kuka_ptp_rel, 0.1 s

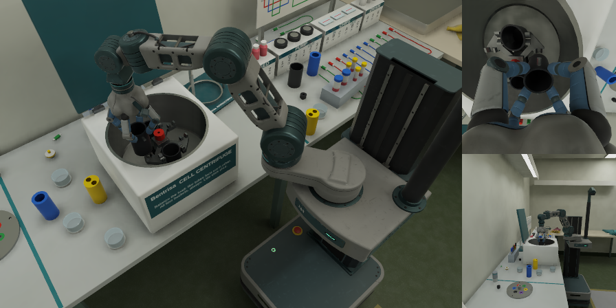R joints 55 -4 26 79 0 75 -8, 423 -476 262, 0 1 -100, 73 -68 -1, 52, tips 0 -37 156, 35 0 156, 0 34 156, -35 0 157. Torso joints 591. Base. Camera 669 295 1053, -39 -50 -77, -78 63 -1

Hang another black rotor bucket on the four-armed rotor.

PTP_REL {A1 -0.11, A2 -0.01, A3 0.34, A4 -0.13, A5 0.02, A6 -0.19, A7 0.10}
GRIP(36.9)
